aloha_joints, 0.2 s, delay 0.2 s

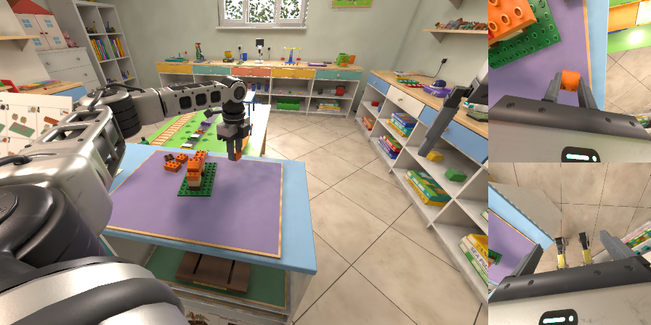R joints 121 17 -99 76 -61 98 -121, 463 -56 262, 0 0 -100, 0 -100 0, 110. L joints 88 62 -88 76 89 -90 110, 492 423 58, 0 0 -100, 99 10 0, 30. Torso joints 299. Base. Head 40 36. Camera 107 56 407, 62 52 -59, 65 -76 0
[1.539, 1.079, -1.543, 1.332, 1.555, -1.566, 1.925, 0.28, 2.117, 0.291, -1.721, 1.319, -1.068, 1.714, -2.117, 1.00, 0.299, 0.000, 0.000, 0.000, 0.702, 0.628]

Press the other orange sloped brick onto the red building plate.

[1.624, 1.368, -1.461, 1.635, 1.589, -1.734, 1.323, 0.18, 2.117, 0.291, -1.721, 1.319, -1.068, 1.714, -2.117, 1.00, 0.298, 0.000, 0.000, 0.000, 0.700, 0.628]
